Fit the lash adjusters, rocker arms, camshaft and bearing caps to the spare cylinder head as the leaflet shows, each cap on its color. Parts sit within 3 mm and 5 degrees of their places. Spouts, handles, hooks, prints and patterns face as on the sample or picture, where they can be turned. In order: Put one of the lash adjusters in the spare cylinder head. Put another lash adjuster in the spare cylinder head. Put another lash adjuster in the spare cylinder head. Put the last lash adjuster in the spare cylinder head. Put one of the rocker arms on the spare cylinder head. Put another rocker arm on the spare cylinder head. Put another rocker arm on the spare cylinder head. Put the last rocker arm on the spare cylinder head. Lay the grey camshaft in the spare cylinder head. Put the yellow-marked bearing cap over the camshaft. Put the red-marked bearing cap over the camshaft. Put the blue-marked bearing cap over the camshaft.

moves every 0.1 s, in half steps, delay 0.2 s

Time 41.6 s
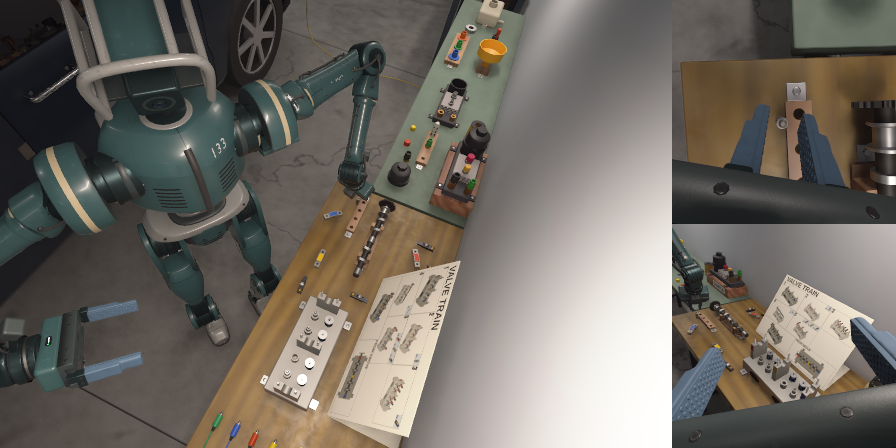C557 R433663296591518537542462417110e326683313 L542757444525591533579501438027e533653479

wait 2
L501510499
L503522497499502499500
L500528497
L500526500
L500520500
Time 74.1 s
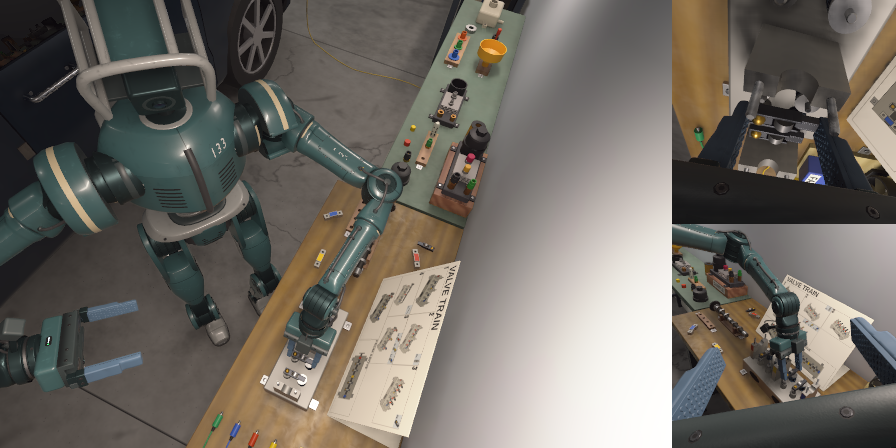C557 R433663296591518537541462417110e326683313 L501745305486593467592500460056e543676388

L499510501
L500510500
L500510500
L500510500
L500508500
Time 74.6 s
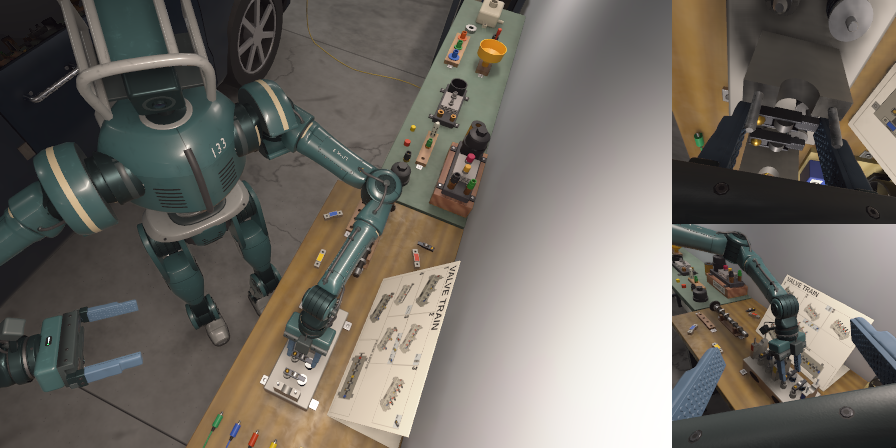C557 R433663296591518537541462417110e326683313 L501748306486594468592500460056e543677388

hold
hold
L500500500500500500510
hold
hold
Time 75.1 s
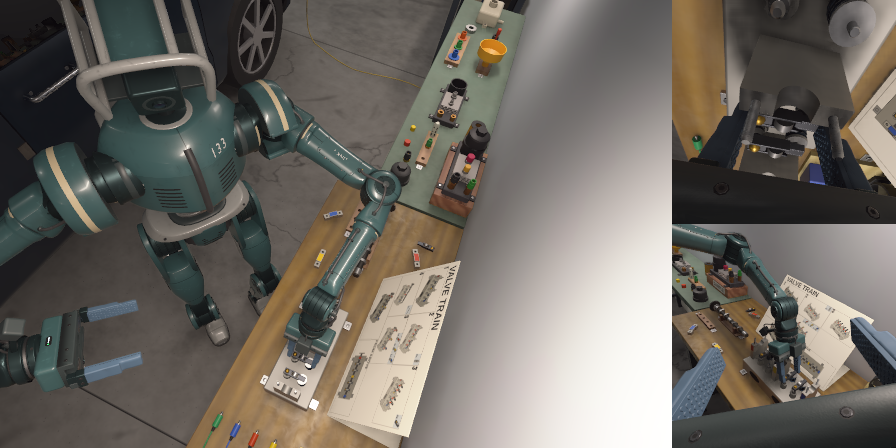C557 R433663296591518537541462417110e326683313 L501749306486594468592500460057e542678388

hold
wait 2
L500480500
L503456503500496500506e508472503
L511432517504484504500
L520422536511468509500
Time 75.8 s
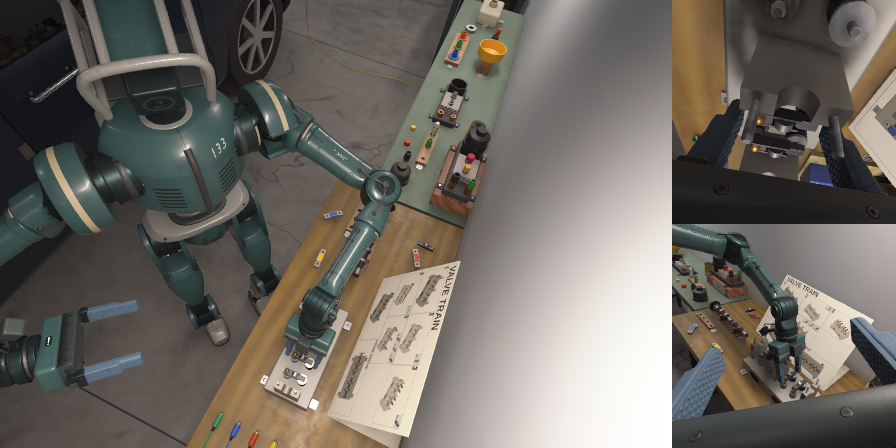C557 R433663296591518537542462417110e326683313 L501746306486594468592500460066e543675388

L534428553517446512500
L545446568522432515500
L553464579524426513500e525474559
L561474585522426512500e526472571
L567486591521428510500
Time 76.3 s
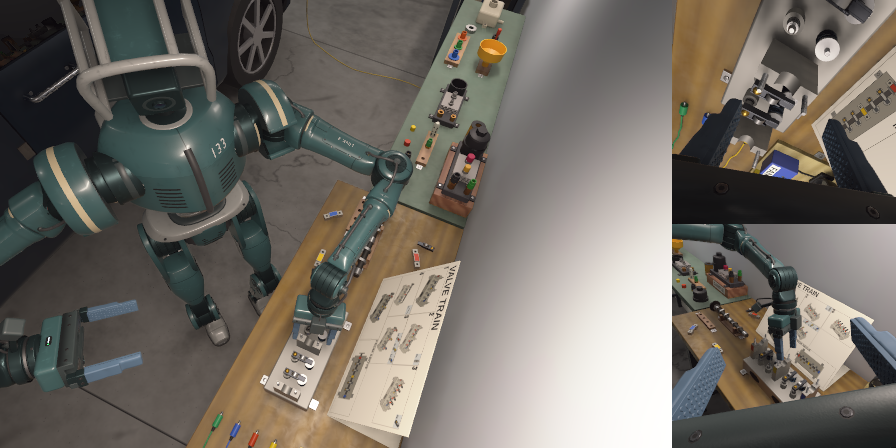C557 R433663296591518537542462417110e326683313 L507731316489596473599510495072e548668397

L573494594520430509500
L578500594517432506500
L580506593517434503500
L581512594517434503500
L584516591516436502500e499492583
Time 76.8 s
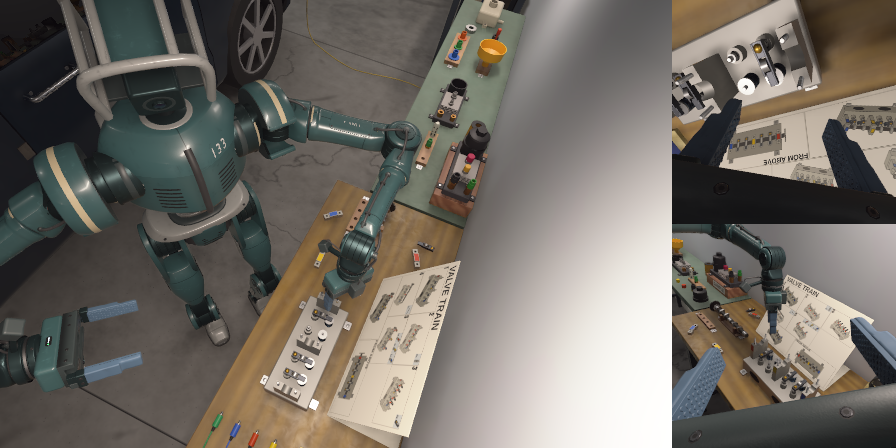C557 R433663296591518537542462417110e326683313 L525727339494599485581513557072e554664418

L585520590513436499500
L587522589514438498500
L588526587514438498500
L591528584511436495500
L590532583510436493500
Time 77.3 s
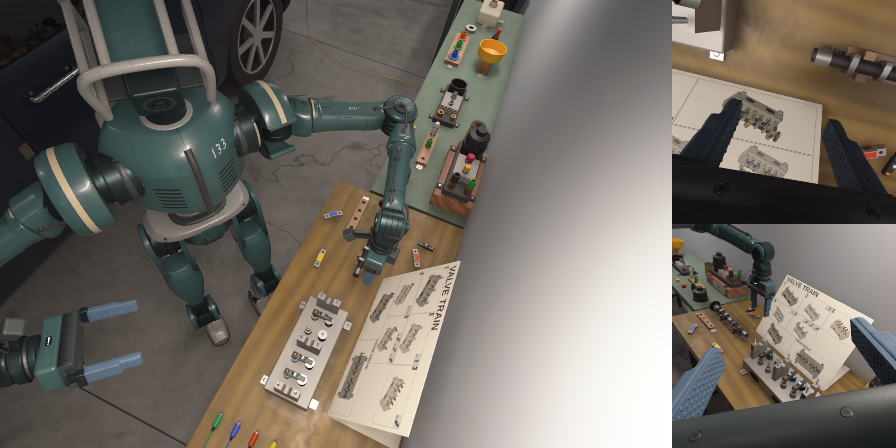C557 R433663296591518537542462417110e326683313 L547731363499600496535504594072e553664439

L589534579510436493500
L589538576512434492500
L590542572512432489500
L586546567509432486500e500500503
L583546564507430485500
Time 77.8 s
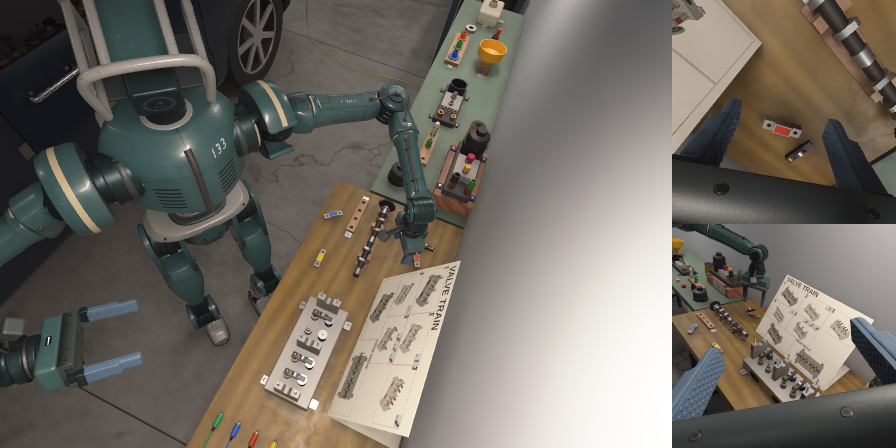C557 R433663296591518537541462417110e326683313 L573741386504600508471493595072e550665451

L578546556508430482500
L568550548509432483500
L556552535506442483500
L545550527505454485500
L526544516502470490500
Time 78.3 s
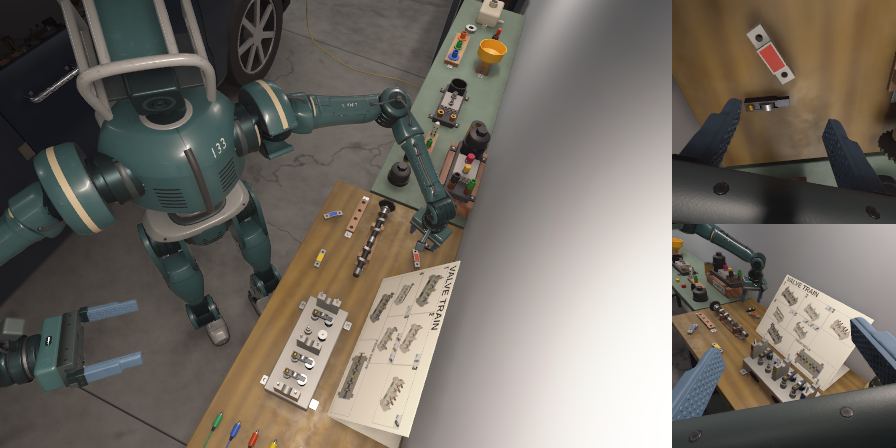C557 R433663296591518537541462417110e326683313 L593753401509598520420495560072e551668446

L514534509502484496500
L506520503
hold
L500500497499500499500
hold
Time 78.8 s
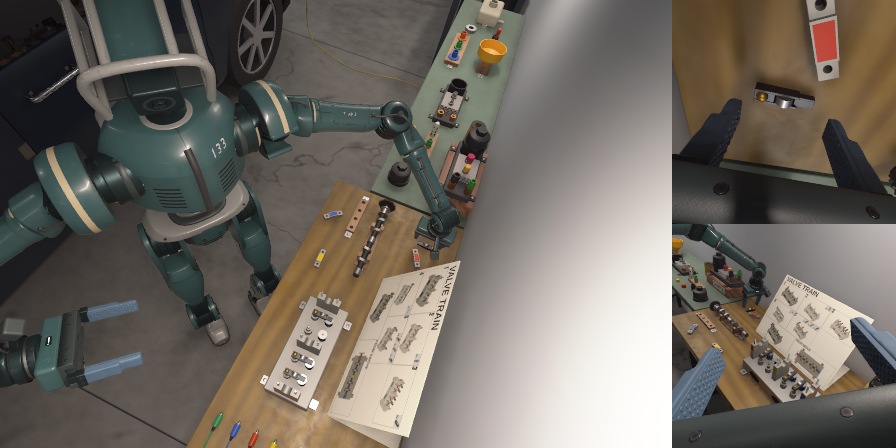C557 R433663296591518537542462417110e326683313 L598762404510597523410499543072e552671442

L500500500
L500502500
L500512500
L501522499
L501528499
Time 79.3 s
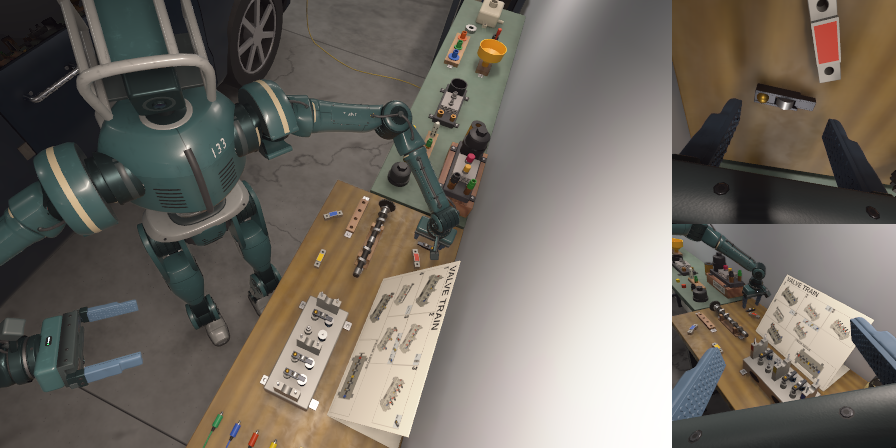C557 R433663296591518537541462417110e326683313 L599763404511597523410500543072e552672442

L501526499
L500520500
L500516500
L500508500
hold
